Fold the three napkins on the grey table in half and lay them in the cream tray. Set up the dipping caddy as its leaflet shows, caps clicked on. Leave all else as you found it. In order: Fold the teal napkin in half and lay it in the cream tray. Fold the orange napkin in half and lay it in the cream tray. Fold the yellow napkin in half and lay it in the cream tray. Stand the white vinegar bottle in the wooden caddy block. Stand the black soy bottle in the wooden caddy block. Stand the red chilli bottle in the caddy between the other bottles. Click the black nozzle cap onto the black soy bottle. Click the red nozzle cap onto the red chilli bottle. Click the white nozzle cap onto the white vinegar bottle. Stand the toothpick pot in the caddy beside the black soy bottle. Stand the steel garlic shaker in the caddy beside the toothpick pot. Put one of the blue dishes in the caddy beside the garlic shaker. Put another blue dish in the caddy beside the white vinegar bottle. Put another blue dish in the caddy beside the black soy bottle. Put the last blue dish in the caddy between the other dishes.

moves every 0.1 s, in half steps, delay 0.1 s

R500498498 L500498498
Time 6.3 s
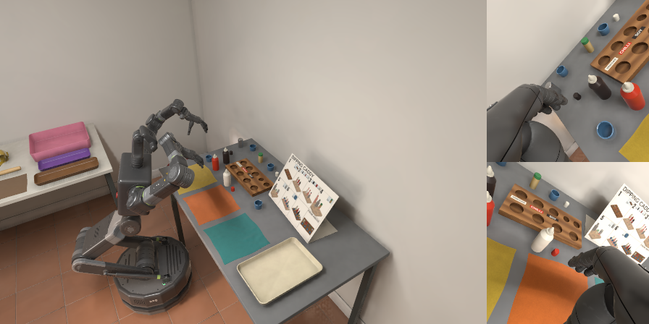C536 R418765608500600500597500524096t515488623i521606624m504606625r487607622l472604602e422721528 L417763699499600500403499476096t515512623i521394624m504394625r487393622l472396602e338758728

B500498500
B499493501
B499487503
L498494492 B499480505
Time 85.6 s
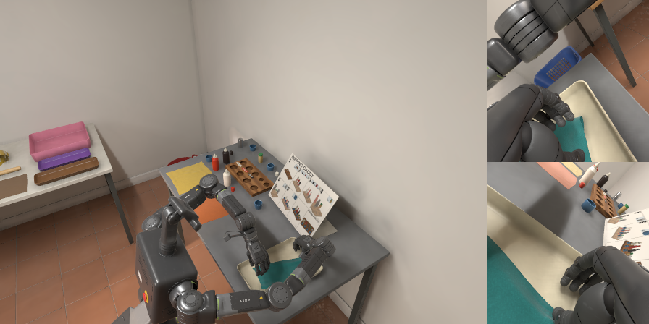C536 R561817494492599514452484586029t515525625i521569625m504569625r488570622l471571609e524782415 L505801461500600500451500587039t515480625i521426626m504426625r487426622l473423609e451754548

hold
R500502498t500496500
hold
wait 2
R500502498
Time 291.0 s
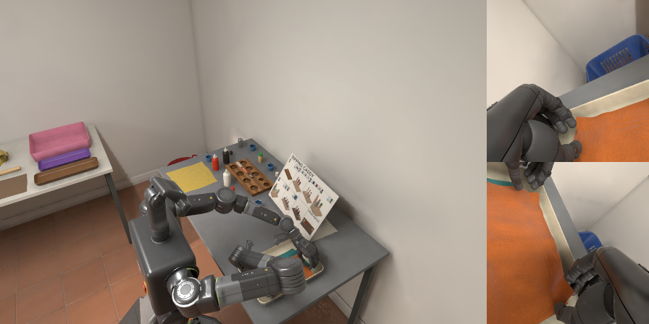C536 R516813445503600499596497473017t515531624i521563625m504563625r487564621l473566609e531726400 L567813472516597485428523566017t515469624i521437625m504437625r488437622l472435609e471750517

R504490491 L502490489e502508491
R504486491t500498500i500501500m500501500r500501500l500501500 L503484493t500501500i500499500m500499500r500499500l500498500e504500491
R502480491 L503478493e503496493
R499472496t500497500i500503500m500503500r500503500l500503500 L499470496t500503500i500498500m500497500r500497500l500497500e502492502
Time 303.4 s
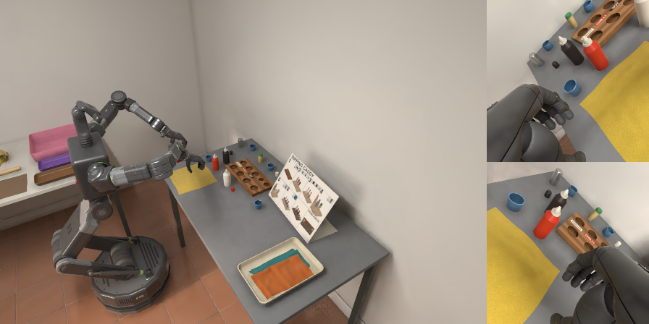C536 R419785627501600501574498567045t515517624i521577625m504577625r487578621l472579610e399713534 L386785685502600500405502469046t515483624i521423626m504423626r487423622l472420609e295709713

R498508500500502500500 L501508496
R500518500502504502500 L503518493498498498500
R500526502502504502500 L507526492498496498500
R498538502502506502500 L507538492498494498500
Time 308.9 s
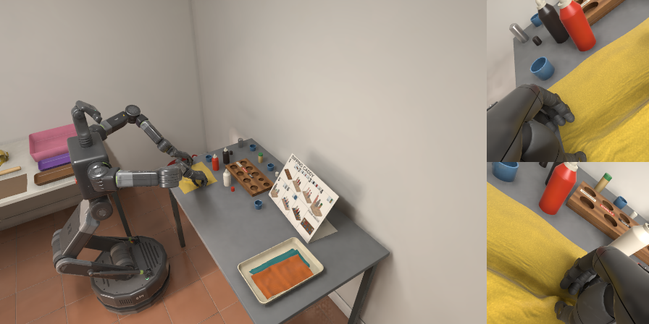C536 R422819632498600510585496552017t515532623i521565625m504564624r487562621l473564610e403736544 L393818678507600494411504454046t515486625i521427626m504422626r487426622l472424610e311732710

R504506499t501516495i500492498m500497499l500499500 L500482500t500499500i500496500r500496500
R504504499m500497499 L500484500t500498500
R502504500t501507497i500496499m500498500r500499500l500499500 L498484498
R502502500 L498488498
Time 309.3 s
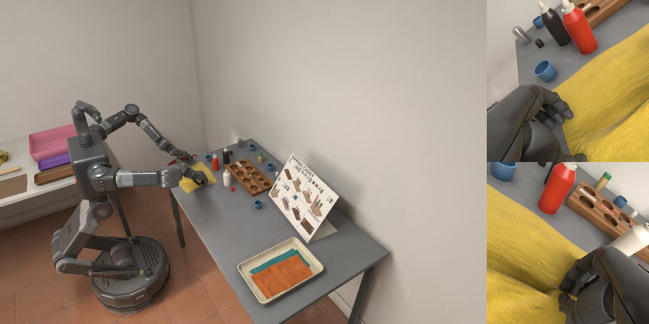C536 R423820633498600510586496552001t516544620i521559623m504561623r487560621l473563609e403736544 L393815679507600494411503454049t515485625i521422626m504421625r487421622l472420610e310730710

R504502499 L500490498
R504502499m500499501l500499500
R504502499i500497499r500499500
R504502499t500505498i500496499
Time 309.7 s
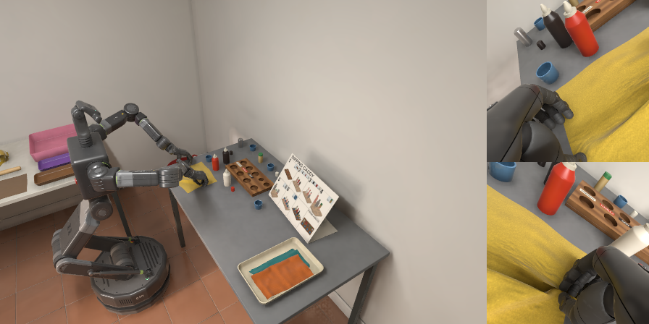C536 R423820633498600510586497552000t516544620i521559624m504559623r487559621l473561609e403736545 L393814679507600494411504454048t515485625i521422626m504422625r487421622l472420610e310730710

Rl500499500
Rt500506498m499500500r500499500
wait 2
Rm500499500 L498498498
hold
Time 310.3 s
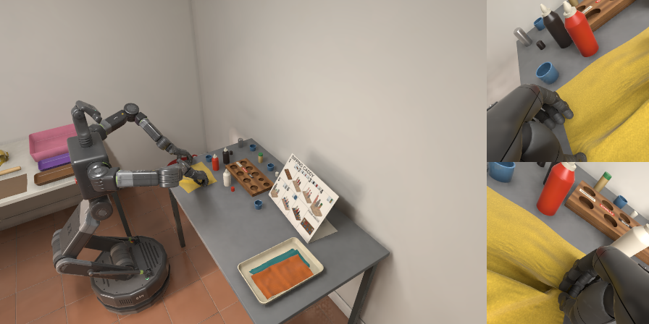C536 R424820633498600510586496552000t516544621i521559624m504559623r487558621l472560609e403736545 L393814679507600494411503454048t515485625i521422626m504422625r487421622l472420610e310730710

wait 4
L499506494t500499500i500501500m500501500r500501500
L498516490
Rt500506498 L498522490
L499520494e507512496
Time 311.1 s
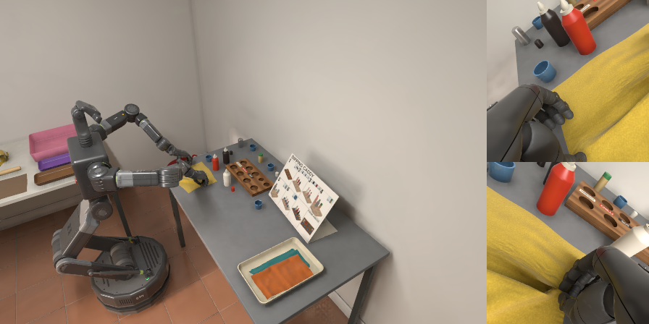C536 R424820633498600510586496552000t516544621i521559624m504558623r487558621l472560609e403736545 L393816677507600494411503454047t515484625i521422626m504422625r487422622l472420610e310731710

Rl500499500 L500518498e505510497
L500514500e505508497
L500510500e505508497
R500504498t500506498i500495499 L498508498
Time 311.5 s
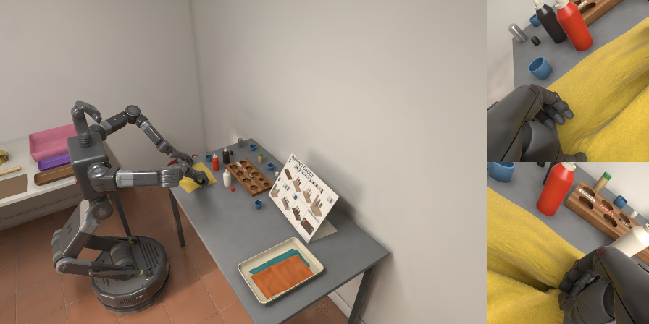C536 R424820633498600510586496552000t516544621i521559624m504559624r487558621l472559609e403736545 L393819677507600494411504454047t515485625i521423626m504422625r487422622l472420610e312733709

Lt500498500
Rr500499500 L498508500t500497500i500503500m500503500r500503500l500501500
Rt500507498 L500508502t500495500m500502500r500506500l500507500
Rm501498500 L503508503t501488498i500506499m500503499r500506500
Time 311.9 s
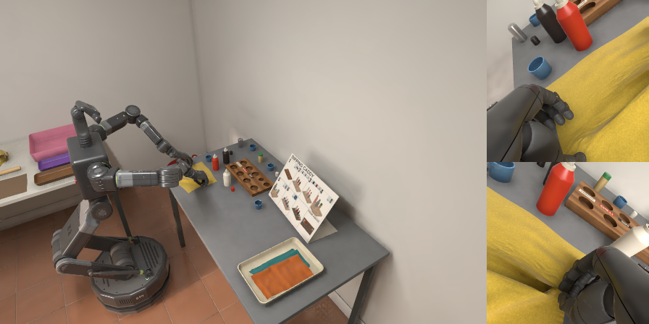C536 R424820633498600510586496551000t516544621i521559624m504559624r487557621l472559609e403736545 L393819677507600493411503454045t515485625i521425626m504424625r487425622l472422610e312733709

Rl500499500 L503508503502500498500t501481497i500509498m500505499r500505500l500506500
Rt500507497i499494498r500499500 L505508505t501480496
Rm500497499 L508506507t501480496i500506499m500504499r500502500l500502500
L508506507t501485497i500504499m500504499r500503500l500503500
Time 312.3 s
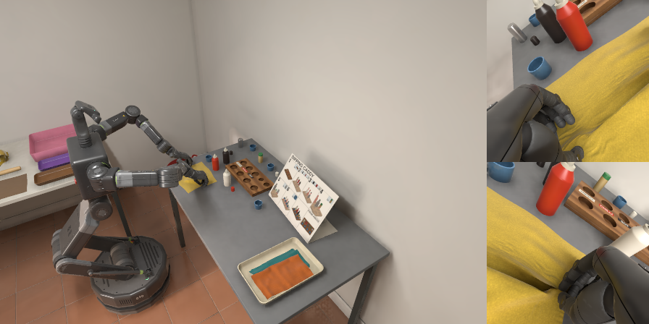C536 R424819633499600510586496551000t517544621i521559624m504559624r487556621l472558609e403736545 L394820677507600493411503454026t515472623i521433624m504429624r487430622l472428610e312733709

L505504505t501493499i500505500m500503501r500504500l500504500
Rt500508497 L503502503t500496500m500502501r500503500l501505500
L503502503t500496500i500504500m500502501r500503500l501505500
L503502503t500496499i500504499m500502500r500504500l500505500
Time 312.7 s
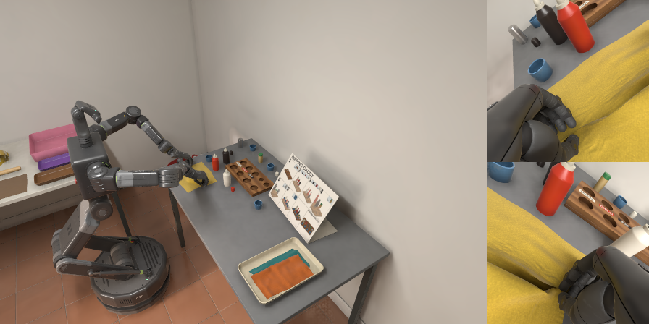C536 R424820633498599510586496551000t516544621i521559624m504558624r487556621l472558609e403736545 L395820678508600494411504454010t516462621i521438624m504435623r488435621l472433610e312734709

L503502503t500496499i500504499m500502501r500504500
L503502503t500496499i499504499m500502501r500503500l500503500
L503502503r500502500
L503502503t500497500i500502500m500501501r500502500l500502500
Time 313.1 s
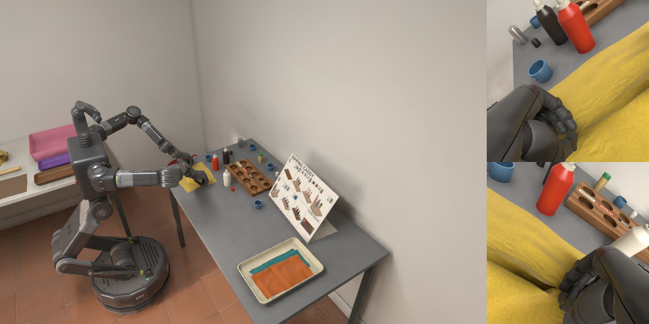C536 R424819633498600510586496551000t516544621i521559624m504558624r487556621l472558609e403736545 L397820679508600494411504454001t516457620i521443623m504440623r488440621l472437610e313734709

L503502503i500502500r500502500l500503500
L503502503t500497500i500503500m500500501r500502501
Lt500497499i500504500m500500501r500502501l500503500
Lt500496499m500500501
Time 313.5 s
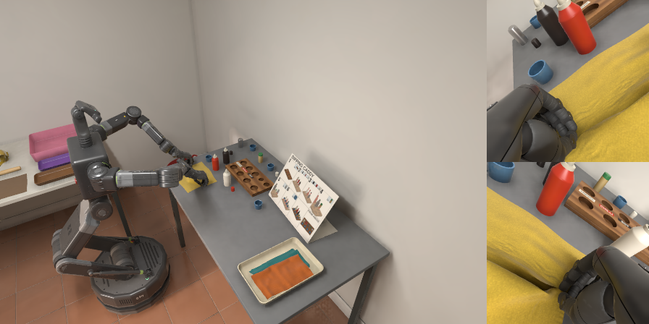C536 R424819633498600510586496551000t516544621i521559624m504558624r487556621l472558609e403736545 L397820679508600494411504454000t516456620i520444623m505443622r488443621l472440610e313734708

Li500504499m500501501r499501500l500502500
Lt501495499i500505499l500502500
Lt501495498m500501500r500502500l500502500
Lt501494498i500506498l500502500
Lm500502501r500502500l500502500
hold
Li499506498
Lt501494498r500501500
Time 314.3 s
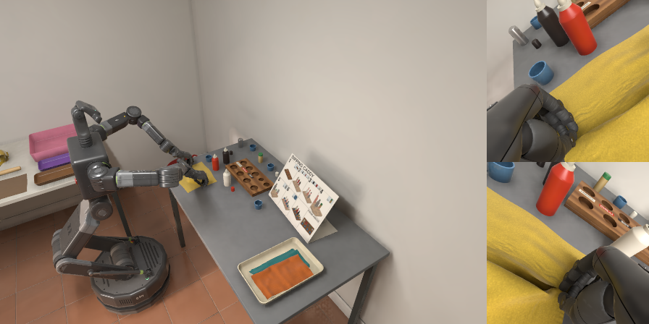C536 R424819633498600510586496551000t516544621i521559624m504558624r487556621l472558609e403736545 L398820680508599494411505454000t516455621i521445624m505445624r487447621l472445610e313734708

Ll500501500
Lt501493498m500502500
Li500507498r500501500
hold
Lt501493497i499508497r500501500l501501500
Lt501492497i499508497m500503499r500501500
L493498497
L493490497t501493497
L494482499t501497499i500505498m500501500r500499500l500499500
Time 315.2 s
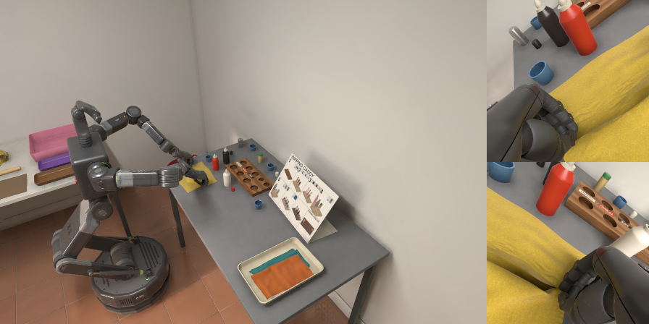C536 R424820633498600510586496551000t516544621i521559624m504558624r487556621l472558609e403736545 L398820679508600494411505454000t515454621i521445625m505446624r487449621l473447610e313734708

L498474498t500505501i500500499m500496501r500494500l500495500
L500474498t500514503i500493501m500491502r500489500l499489500e502480498
L500474498t500510503i500496501m500495502r500493500l500495499
L497482497t500512502i500491501m500492501r500491500l501494499
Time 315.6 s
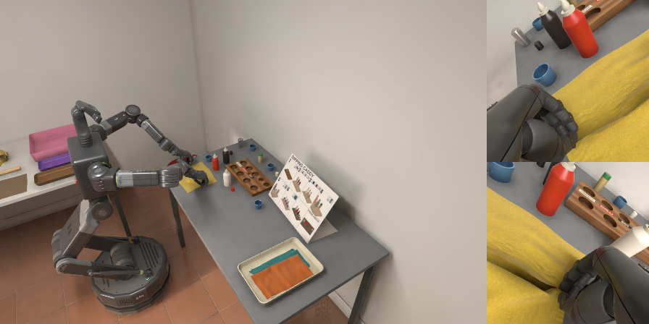C536 R424820633498600510586496551000t516544621i521559624m504558624r487556621l472558609e403736545 L397816679508600494411504454001t515459623i521444625m504443625r487443621l473442610e312731709

L493486497t500504500i500498500m500498500r500498500l500497500
L493492495t500507500i500493500m500493500r500493500l500491500
L493494495t500501500i500499500m500499500r500499500l499497500
L493498497t500506500i500494500m500494500r500494500l500494500
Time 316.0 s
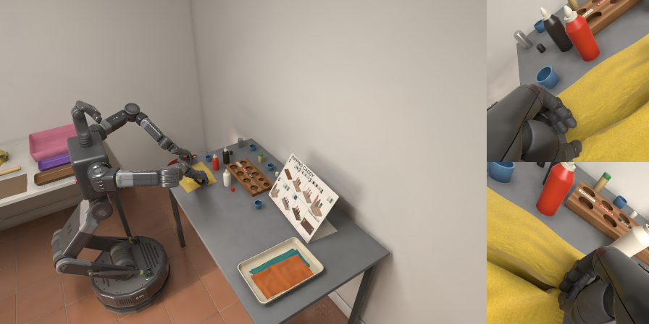C536 R424819633498600510586496551000t516544621i521559624m504558624r487556621l472558609e403736545 L396813679508600494411504454018t515469624i521437626m504437626r487436621l473435609e311729709

L496498499t500508500i500493500m500493500r500493500l500493500
Li500493500
Lt500504500
hold
